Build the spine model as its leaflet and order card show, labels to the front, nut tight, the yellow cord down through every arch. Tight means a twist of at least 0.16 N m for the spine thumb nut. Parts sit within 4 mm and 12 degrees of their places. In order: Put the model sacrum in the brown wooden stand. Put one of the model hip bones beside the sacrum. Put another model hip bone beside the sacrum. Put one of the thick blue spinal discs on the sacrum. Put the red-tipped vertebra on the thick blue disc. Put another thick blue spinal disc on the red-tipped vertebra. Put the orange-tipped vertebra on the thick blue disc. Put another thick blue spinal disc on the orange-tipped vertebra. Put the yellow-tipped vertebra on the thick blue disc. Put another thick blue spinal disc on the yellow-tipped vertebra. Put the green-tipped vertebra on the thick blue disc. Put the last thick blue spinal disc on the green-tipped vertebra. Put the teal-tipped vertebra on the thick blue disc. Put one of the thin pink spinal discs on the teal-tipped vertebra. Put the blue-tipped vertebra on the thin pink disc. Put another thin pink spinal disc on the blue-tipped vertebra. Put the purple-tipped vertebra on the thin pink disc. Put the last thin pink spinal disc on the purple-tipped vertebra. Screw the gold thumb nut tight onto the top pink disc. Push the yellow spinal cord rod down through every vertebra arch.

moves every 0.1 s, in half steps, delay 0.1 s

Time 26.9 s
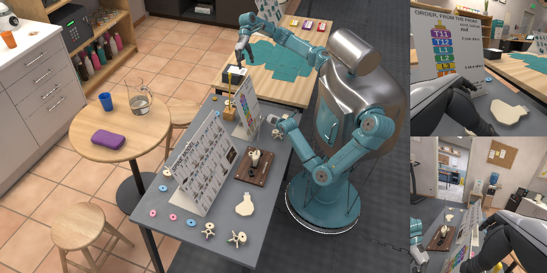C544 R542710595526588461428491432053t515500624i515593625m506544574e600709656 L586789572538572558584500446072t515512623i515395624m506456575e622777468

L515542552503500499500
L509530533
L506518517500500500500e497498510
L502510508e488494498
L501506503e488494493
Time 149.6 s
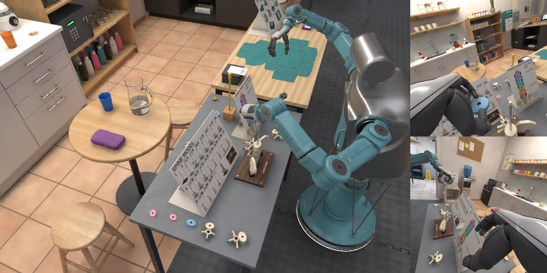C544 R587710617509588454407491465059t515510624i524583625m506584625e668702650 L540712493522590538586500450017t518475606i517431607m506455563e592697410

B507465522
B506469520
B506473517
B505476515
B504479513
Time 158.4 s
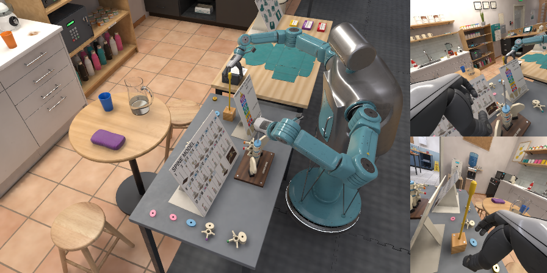C544 R527757626517591462412496453059t515510624i524583625m506584625e610714664 L547710467523588542579508440022t517479606i517427608m506456574e615702411

B550511545
B541509537
B528506526
B513503513
hold
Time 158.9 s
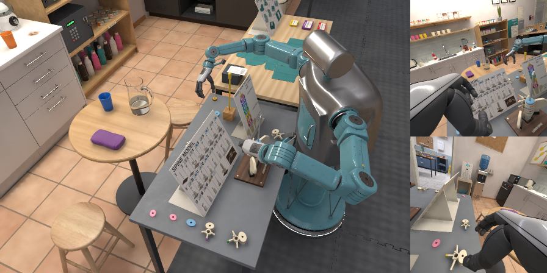C544 R490757596523591465421497439059t515510624i524583625m506584625e567714647 L534710442516588545588508453022t517479606i517427608m506456574e610702398

hold
hold
hold
hold
hold
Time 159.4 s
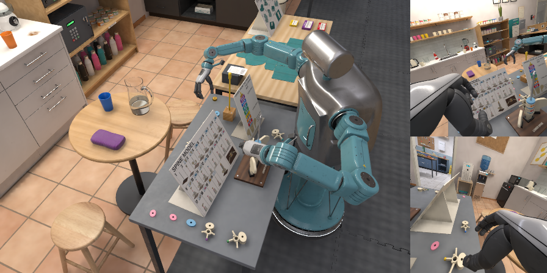C544 R490757595523591465421497439059t515510624i524583625m506584625e566714646 L535710442516588545588508453022t517479606i517427608m506456574e611702398

R497514498
R493534496502502501500
R488564493504504500500
R483590490504506500500
R478608486504506500500
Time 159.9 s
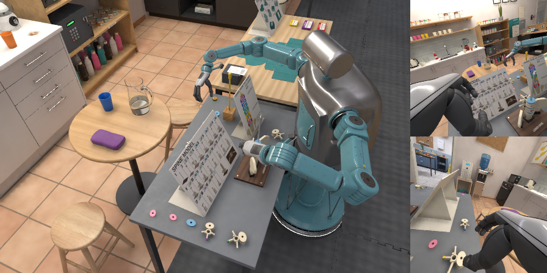C544 R488767594522592466420498441059t515510624i524583625m506584625e563719644 L535710442516588545588508453022t517479606i517427608m506456574e610702398

R478610486506506501500
R487594486504506500500e483532472
R496572486503504499500
R501546489
R505528491
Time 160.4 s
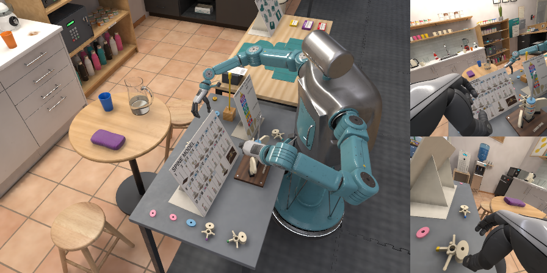C544 R485789591521592468417500444059t515510624i524583625m506584625e560727638 L535709442516588545588508453022t517479606i517427608m506456574e610702398

R503514495
hold
R500502500
hold
hold
hold
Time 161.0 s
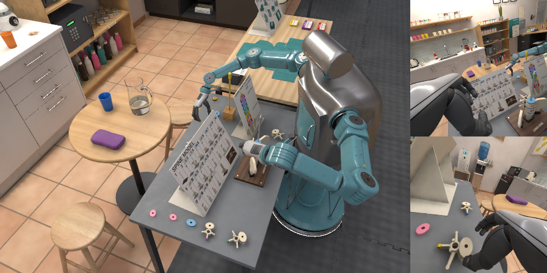C544 R485794590521593469417500444059t515510624i524583625m506584625e560729637 L535710442516588545588508453022t517479606i517427608m506456574e610702398

R503514495
R508528491502498501500
R511540485
R511542485t500503500i500497500m500497500
R508532491t500509500i500491500m500492500
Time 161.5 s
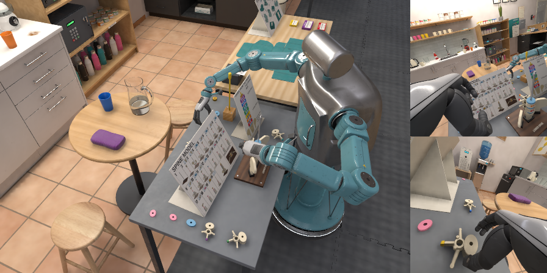C544 R487800588521593470418500443058t515510624i524583625m506584625e560731636 L535710442516588545588508453022t517479606i517427608m506456574e610702398

R503516495t500512500i500488500m500488500
R501506498t500511500i500489500m500489500
Rt500501500i500499500m500499500
R500502500t500506499i499498499m500501499
Rt501511498i499496499m500499499
Rt501511498i499494499m500497499
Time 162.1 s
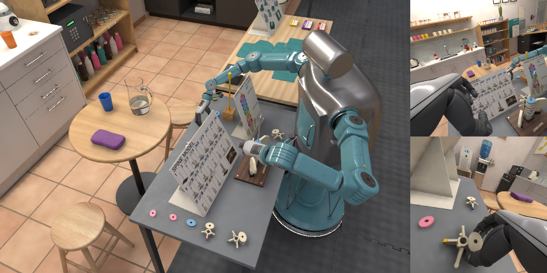C544 R487803587521593470418500443041t515518625i524575626m506574625e560734635 L535710442516588545588508453022t517479606i517427608m506456574e610702398

Rt501513498i499491499m500494499
R500498500i499490499m500494499
R500488500t501510498i499492499m500495499
R500472500t501508499i499493499m500497499
R498454499500502500500
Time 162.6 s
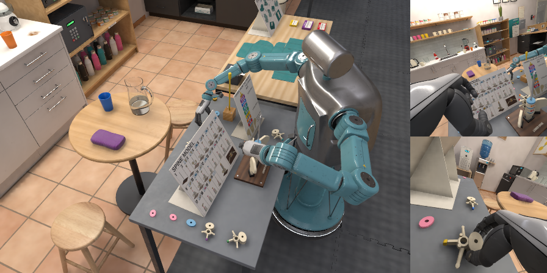C544 R488802587521593470418500443038t515520624i524574626m506572625e560733635 L535710442516588545588508453022t517479606i517427608m506456574e610702398

R496438503500508500500
R488420505500524500500e506444531
R478404506501540498500
R475392509499552497500t501510499
R475384509499560497500t501512498m500497499
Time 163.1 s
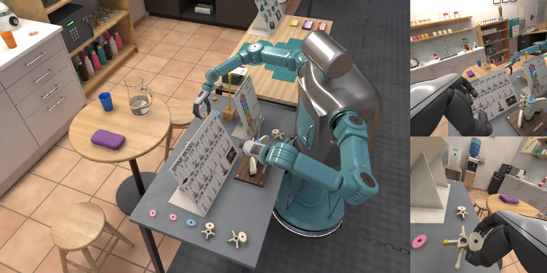C544 R485784587516593467409501458039t515519624i524574626m506572625e562721642 L535710442516588545588508453022t517479606i517427608m506456574e610702398

R477380508499564497500t502513497i499492498m500496499
R481378510499564497500t502513497
R483378509499564497500m500495499
R485376510500566500500e498444492
R486374508500566500500e487442479
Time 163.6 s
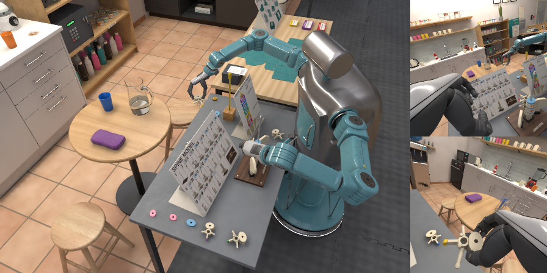C544 R478753590497593463401502513038t515520624i524574625m506572625e565705646 L535710442516588545588508453022t517479606i517427608m506456574e610702398

R486374508500564500500e481440469
R489378508501562498500e474440456
R490386506501560498500e474440449
R491400504501550498500e478446449
R494420503500540500500e481456453
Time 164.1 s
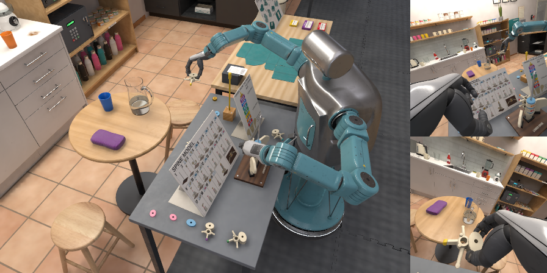C544 R474717593475593472427502568038t515520624i524574625m506572625e559687634 L535709442516588545588508453022t517479606i517427608m506456574e610702398

R495446502501528498500e487470463
R497466501501518498500t502511499m500497499e493480476
R500484500t502509499i499494499e496488486
R500496500500502500500
Rm500498499
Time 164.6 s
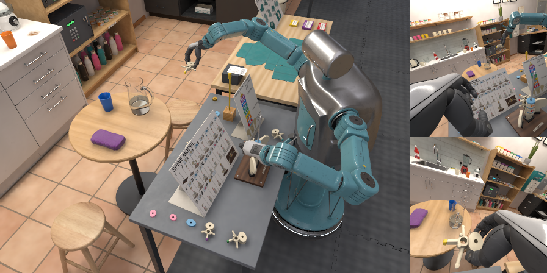C544 R473706593471593477441502581039t516519624i524574625m506572625e557682629 L535710442516588545588508453022t517479606i517427608m506456574e610702398

hold
hold
B499503498
B499507495
R501500498 B499512492
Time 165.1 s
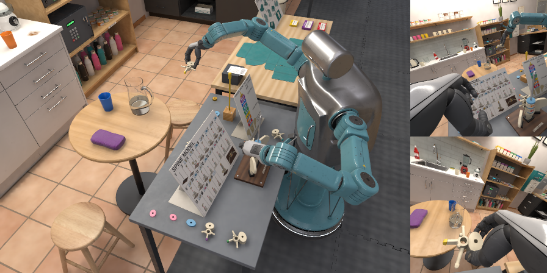C544 R473707594471593477441502581039t516519624i524574625m506572624e557682628 L535710442516588545588508453022t517479606i517427608m506456574e610702397

B498517490
B497522487
B497527483
B497532480
B497536477
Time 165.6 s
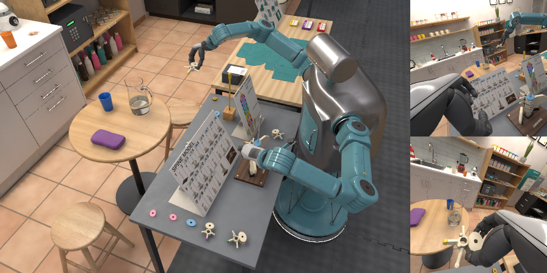C544 R479707591470593478445502584039t516519624i524574625m506572624e564682622 L533709437518588544586508449022t517479606i517427608m506456574e607702389

B497540475
B496544472
B495548470
B495552468
B496555465
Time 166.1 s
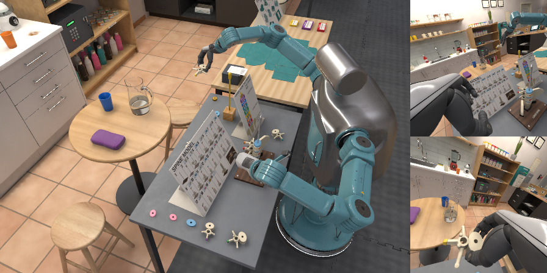C544 R490707585468593481454502589039t516519624i524574625m506572624e578682607 L528710426522588542580508440022t517479606i517427608m506456574e596702371

Rt500509499m500498500 B496558463
B495561462
B495564460
B495566458
B495568457
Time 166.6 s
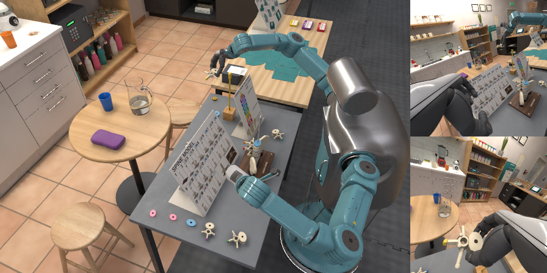C544 R506706573465593487469502595039t515519624i524574625m506572625e598682578 L518709410529588538569508428022t517479606i517427608m506456574e574702342

B495569457
B495571456
B495572455
B495572454
B494572454
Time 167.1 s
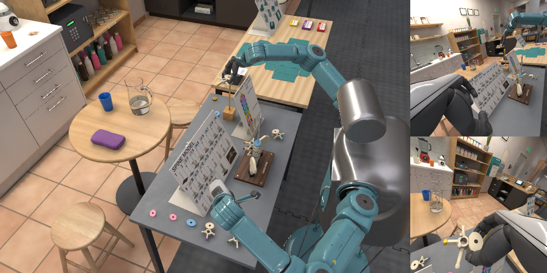C544 R520707559464593492484502599039t515519624i524574625m506572625e610682553 L506709396534588533557508419022t517479606i517427608m506456574e554702323

B494572454
B495572455
B495572456
B495571456
Rt502509498m500497499 B495569456
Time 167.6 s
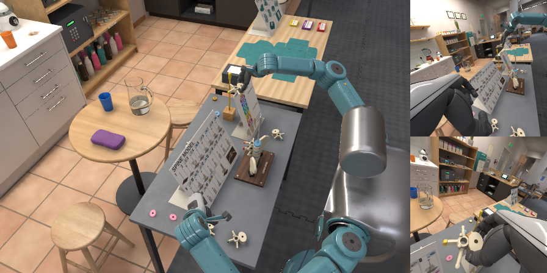C544 R532707541463593499501502600039t515519624i524574625m506572625e620682519 L490710383540588527542508410022t517479606i517427608m506456574e524702302

B495566458
B495564460
B495562461
B495560462
B495557464
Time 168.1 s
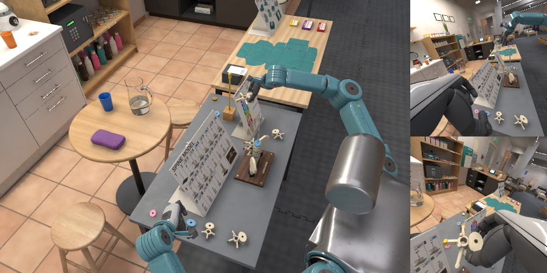C544 R541707523463593505518502598039t515519624i524574625m506572625e624682487 L474710374543588520527508404022t517479606i517427608m506456574e494702288

B495553467
B496549469
B496546471
B496542473
B497537476
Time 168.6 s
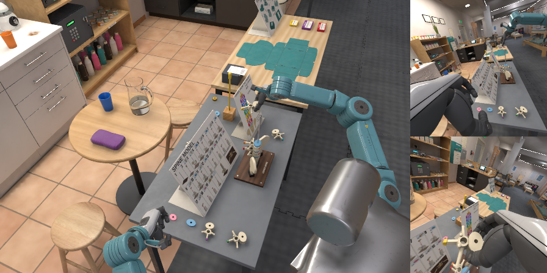C544 R546707506464593510531502595039t515519624i524574625m506572625e623682457 L459710368546588514513508401022t517479606i517427608m506456574e466702280

B497533479
B497529482
B497524485
B498519488
B499514491
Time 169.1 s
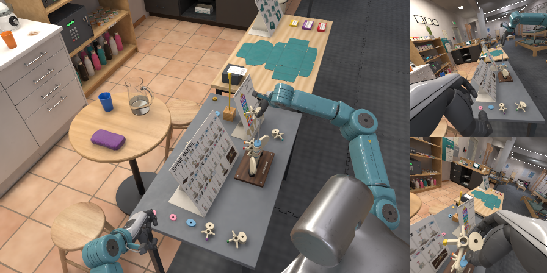C544 R547706498465593512537502593039t515519624i524574625m506572625e622682446 L451710366547588511507508401022t517479606i517427608m506456574e454702278

B499509494
B499505498
hold
hold
hold
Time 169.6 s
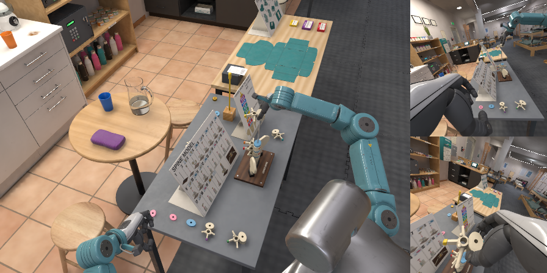C544 R547707495465593513539502592039t515519624i524574625m506572625e621682442 L449709365547588510505508400022t517479606i517427608m506456574e450702277

R502504508500508500500
R505510516500518500500
R507520532501532498500
R509526542503542499500
R508524539503542499500
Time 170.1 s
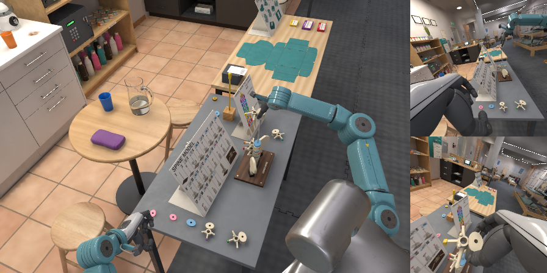C544 R549709499467593517551502586039t515519624i524574625m506572625e617682442 L449710365547588510505508400022t517479606i517427608m506456574e450702277

R507516532503534499500t502511498i498493499m500497499
R504510521501520498500t502510499
R503506511501510498500t501509499
Ri499493499m500498500
hold
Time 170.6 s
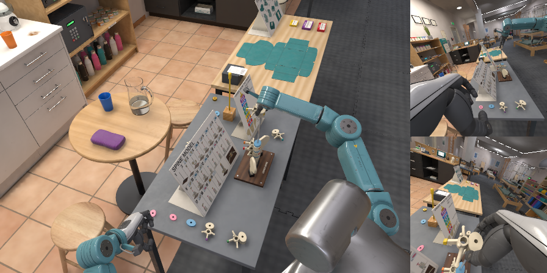C544 R550713507474593526571500571039t516519624i523574625m506572624e608684442 L449710365547588510505508400022t517479606i517427608m506456574e450702277

hold
hold
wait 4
R500500500500502500500
R499498502500506500500
R499500502
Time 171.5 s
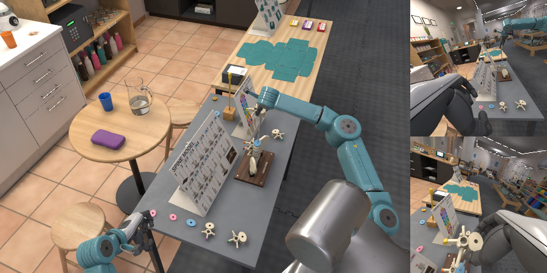C544 R550713507474593526571500570039t516519624i524574625m506572625e607684442 L449710365547588510505508400022t517479606i517427608m506456574e450702277

R498506499500502500500
R500510500
R500510500
R500510500
R500512500
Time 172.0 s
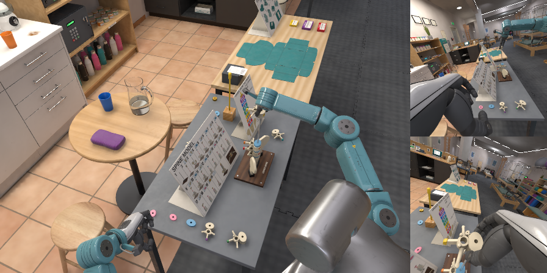C544 R550715507475593527573500568039t516519624i524574625m506572625e606685442 L449710365547588510505508400022t517479606i517427608m506456574e450702277

R500512500
R500512500
R500508500
hold
hold
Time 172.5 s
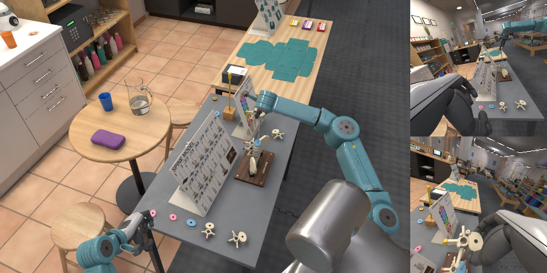C544 R550718507475593527573500568039t516519624i524574625m506572625e607686443 L449710365547588510505508400022t517479606i517427608m506456574e450702277

R500514500e503498499
R500532500
R500562500t500509499m500497499
R500588500
R500606500
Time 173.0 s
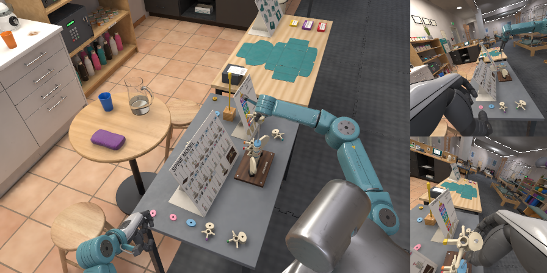C544 R550724507475593527573500568039t515519624i524574625m506572625e608688443 L449710365547588510505508400022t517479606i517427608m506456574e450702277

R500612500e505548512
R500606500e500544509
R501590498e499536506
R501566498499500502500e498526503
R500544500t501507499i500495499m500498499
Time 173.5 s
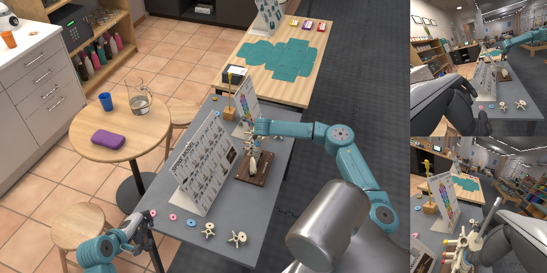C544 R550752507475593527573500568039t514519624i524574625m506572625e610700446 L449709365547588510505508400022t517479606i517427608m506456574e450702277

R500524500t500502500i500498500m500499500
R500512500t500499500i500501500m500501500
Rt500499500i499501500m500501500
Rt500498500i499502500m500502500
Rt500498500i500502500m500503500
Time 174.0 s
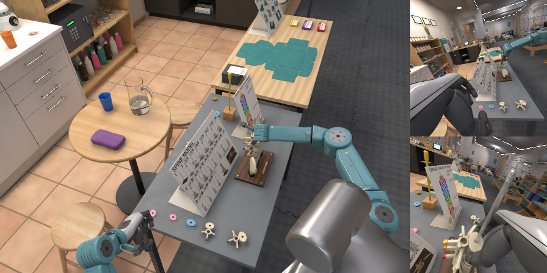C544 R550758507474593527573501568042t514517624i524575625m506573625e609703446 L449710365547588510505508400022t517479606i517427608m506456574e450702277

Rt500495500i500506500m500507500
Rm500507500
hold
Rt501498500
R503492499t501499500 L501504503500498500500t499505500i499495500
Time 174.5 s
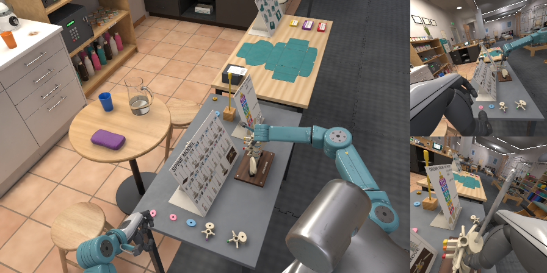C544 R550758507474593527573501568054t514513624i523581625m506581625e609703446 L449710365547588510505508400022t517479606i517427608m506456574e450702277

R506480494 L502512508500496500500t499506501i499494500
R510466490 L506526517500490500500
R513454484500498500500 L511544529498482499500
R516448479501486498500 L514562540497476501500
R519448470503468499500 L517578551497470501500
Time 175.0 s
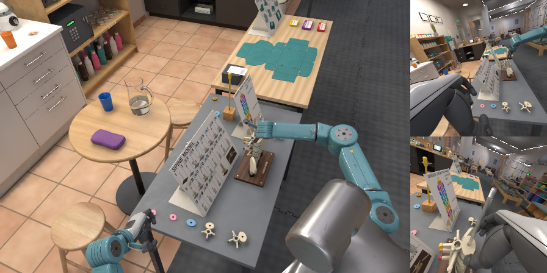C544 R553750505474593526572501569055t515512624i523581625m506581625e613700446 L451717370546588513515507401031t516485607i516421608m506456574e450704276

R521452462502452501500 L520588559497466501500
R520454456503442502500e600482485 L520592562499464502500
R519456453503436502500 L522592563499462502500
R519458453503432502500 L522592563497462501500
R520460456503432504500 L522592563497464501500
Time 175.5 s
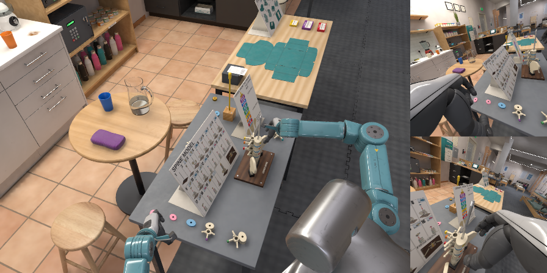C544 R557738493463592514531498595055t515512624i523581625m506581625e636695444 L456740386539589524545505411031t516485607i516421608m506456574e449708279

R520458456503432504500 L522592563498464499500e490520559
R518456455501432503500 L522592563500464500500
R518456455500432504500 L522592563499462502500
R517458457502432505500 L521594565497462501500
R517458457502432505500 L521594565498462499500
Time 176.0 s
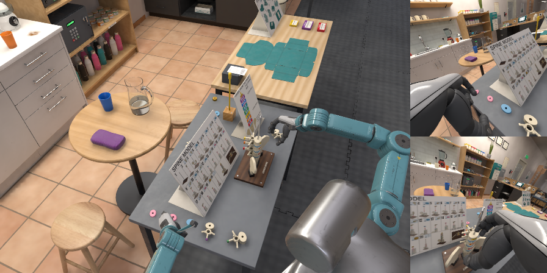C544 R562727480459591491470495595055t515512624i523581625m506581625e656699436 L461765403530589533571502430031t516485607i516421608m506456574e447715296

R517456457499432506500 L519594564498462499500e521558594
R515456456497430505500 L519592564497464501500e531558593
R517458457497432505500 L520586559497468501500e536556587
R515460458497436505500 L517578551500474500500e538552572
R512464463498442503500 L513564539500480500500
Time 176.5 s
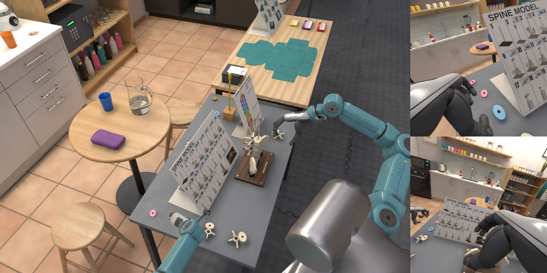C544 R568716468467589468421492560055t515512624i523581625m506581625e660700433 L466789419521590539589500454031t516485607i516421608m506456574e453730319

R508470470498454503500e478484511 L508548527499486502500
R506480478496466503500 L505532519499492502500
R503486486497478501500 L503520511
R501494494498488499500 L502512505
R499498497 L501506503
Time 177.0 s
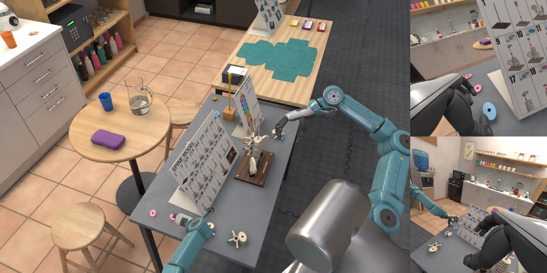C544 R570709461478588458405491531055t515512624i523581625m506581625e656698435 L468799425517590540592500462031t516485607i516421608m506456574e460738329

R501498498500498500500
L500502500
R500500500
hold
hold
L503506504500504500500
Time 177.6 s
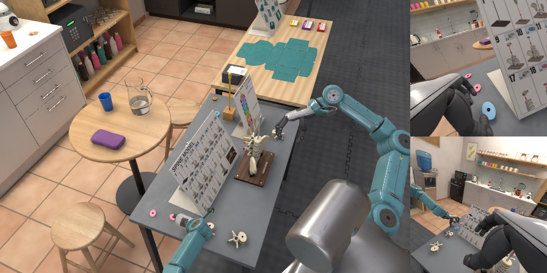C544 R570709461479588458405491530055t515512624i523581625m506581625e656698436 L468799425517590540592500462031t516485607i516421608m506456574e460738329

L502514508500510500500
L503524511501516498500
L504532514501516498500
L506534515500510500500
L508530514t500498499i500503500
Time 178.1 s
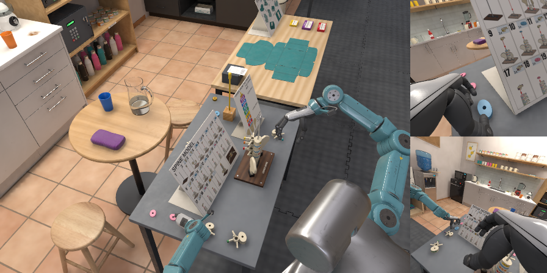C544 R570709461479588458405491530055t515512624i523581625m506581625e656698436 L469804428521590539588500453031t516485607i516421608m506456574e461740330

L507520508t501492499i501509500
L503510504t501489499i501512500
Lt501496500i500500499
Lt500498499i500501498m500500499
Lt500496498i501503498m500500497
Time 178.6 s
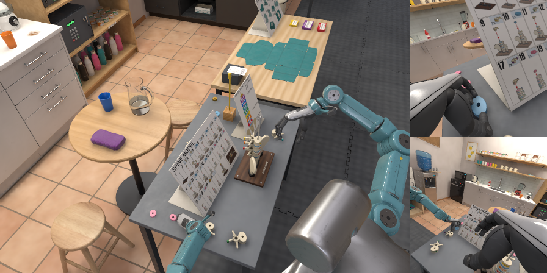C544 R570709461479588458405491530055t515512624i523581625m506581625e656698436 L470808430521590538588500452025t517481607i516425608m506456574e464742332

Li501505499
Lt500495499i501506499m500500497
Lm500500497
L500498500m500500497
L500488500m500500497e495488502
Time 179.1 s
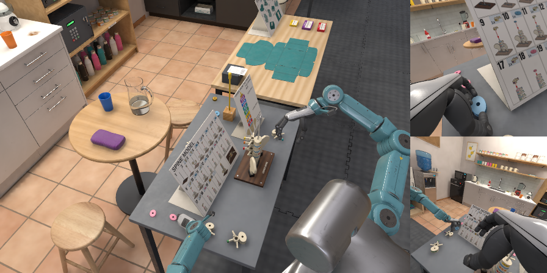C544 R570709461479588458405491530055t515512624i523581625m506581625e656698436 L470809430521590538588500452025t516481606i517425607m506456570e464742332

L500474500e490480501
L500456500500502500500m500500497
L505440498500506500500
L516424493500518500500m500500497
L529410489500532500500e467444477
